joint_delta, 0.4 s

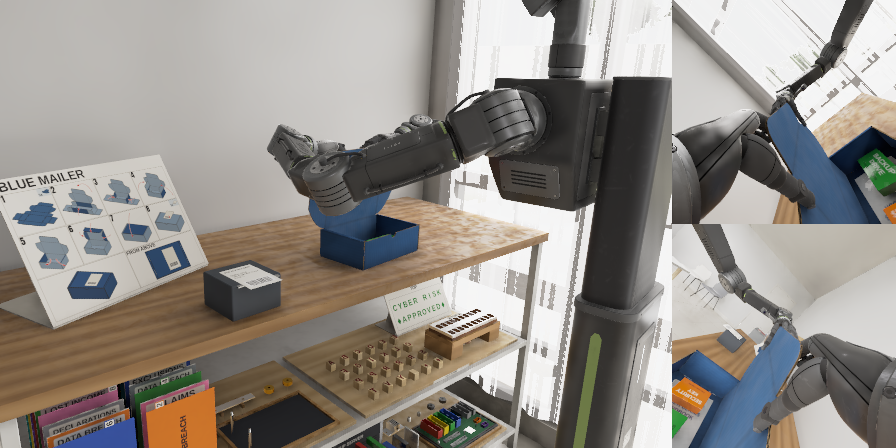R joints 60 40 -56 77 131 -59 -73, 576 -87 231, 9 59 -80, 5 80 60, 81, tips 14 -9 104, 17 86 105, 3 87 105, -11 87 102, -23 86 87. L joints 59 37 -52 76 126 -61 -71, 577 75 231, 9 -59 -80, -4 80 -60, 81, tips 14 9 104, 17 -87 105, 4 -87 105, -10 -87 103, -23 -86 86. Torso joints 741. Base. Camera -381 1107 487, 65 -71 -27, -73 -68 2

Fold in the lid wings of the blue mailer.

R521504482548430447416499t497501500i501500500m500500500r500500500l500500500 L520504480545437442414500t497498500i500500500m500500500 B500500500
